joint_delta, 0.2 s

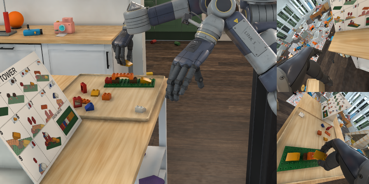R joints -1 80 94 98 -54 -115 -136, 391 -390 108, 0 0 -100, 73 69 0, 25, tips 15 27 124, 24 67 125, 7 68 125, -10 42 56, -22 42 51. L joints 77 60 -51 131 50 -115 44, 369 345 232, 0 0 -100, -91 -42 0, 96, tips 15 12 123, 21 -106 124, 4 -106 125, -13 -107 122, -28 -104 102. Torso joints 559. Base. Camera 714 1312 617, -20 -91 -36, -97 23 -4

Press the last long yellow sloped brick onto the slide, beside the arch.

R507547555498355501305485t504536484i498480493m499482492r500500500l500500500 L499501502499501499501500
